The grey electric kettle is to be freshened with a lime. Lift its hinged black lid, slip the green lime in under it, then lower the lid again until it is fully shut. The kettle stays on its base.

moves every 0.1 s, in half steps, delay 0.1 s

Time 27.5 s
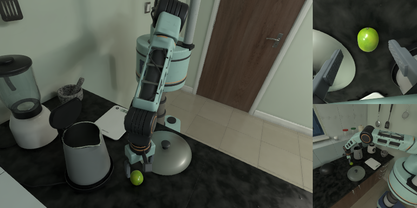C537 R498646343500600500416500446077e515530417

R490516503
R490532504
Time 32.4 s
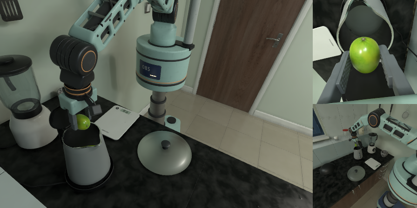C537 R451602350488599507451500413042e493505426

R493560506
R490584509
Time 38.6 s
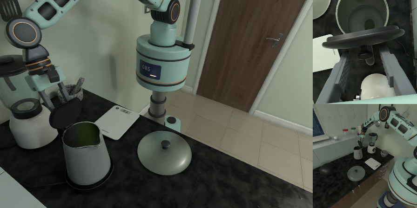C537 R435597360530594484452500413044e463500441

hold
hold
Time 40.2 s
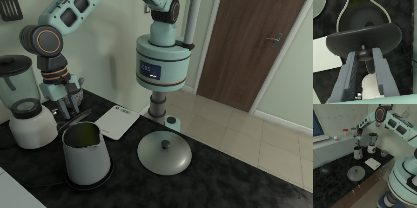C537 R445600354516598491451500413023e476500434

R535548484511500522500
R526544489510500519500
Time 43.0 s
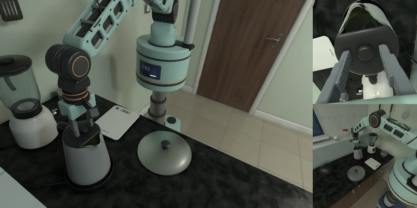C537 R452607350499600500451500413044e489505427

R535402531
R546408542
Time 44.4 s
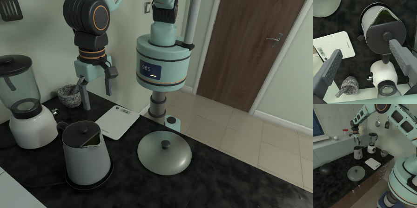C537 R464583360499600500451500413080e498482438

R497498501500500500500
hold
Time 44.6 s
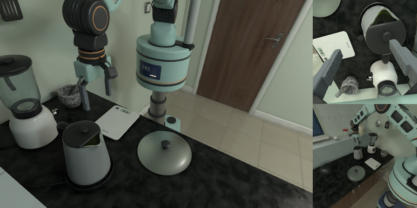C537 R464584360499600500451500413080e498482437

hold
hold
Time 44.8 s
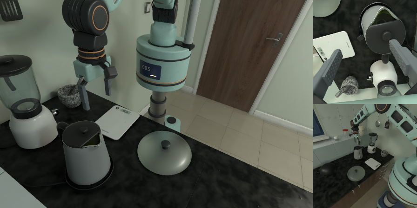C537 R463583360499600500451500413080e498482437

hold
hold
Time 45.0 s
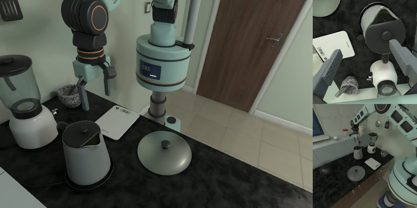C537 R463583360499600500451500413080e497482437

hold
hold
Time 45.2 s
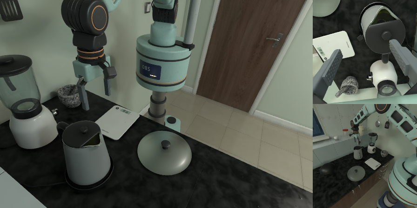C537 R463583360499600500451500413080e497482437

hold
hold
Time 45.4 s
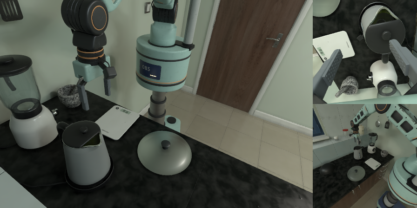C537 R463583360499600500451500413080e497482437

hold
hold
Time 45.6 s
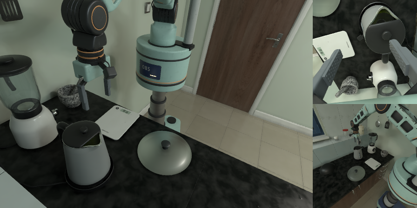C537 R463583360499600500451500413080e497482437

hold
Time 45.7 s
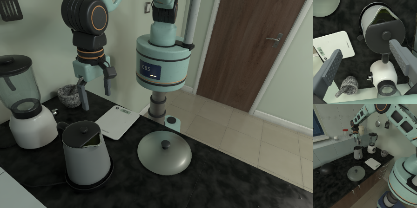C537 R463583360499600500451500413080e497482437

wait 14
R503500499
done
